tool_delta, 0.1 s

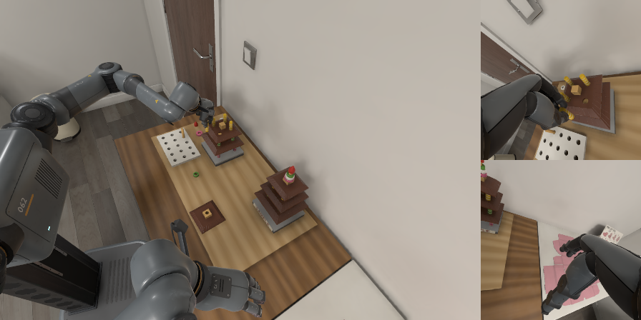R 6 570 104, 0 100 -1, 100 -1 -6, 96, tips 17 -13 122, 29 106 123, 6 107 125, -18 107 121. L -101 639 716, -1 100 1, -32 1 -95, 5, tips 17 -37 124, 25 -59 125, 6 -57 124, -13 -41 61. Base. Camera 1664, 4 77 64, 100 -5 0

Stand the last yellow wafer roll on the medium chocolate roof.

R500500500 L519488496501501501495t501494498i500504499m500501500r500500499
